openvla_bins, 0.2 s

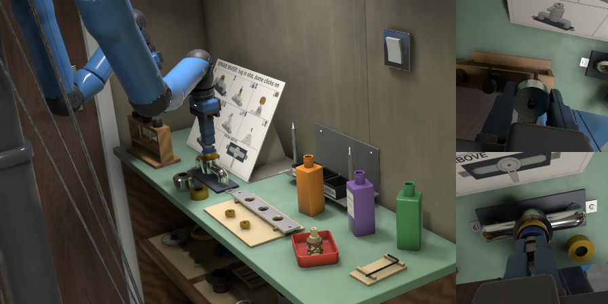R -56 -36 2033, 11 93 35, 46 26 -85, 11. L -216 -191 2169, 26 82 51, 48 36 -80, 38. Base. Camera 801, -10 -93 -35

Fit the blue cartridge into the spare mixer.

128 128 128 128 128 128 80 128 128 128 128 128 128 76 128 128 128
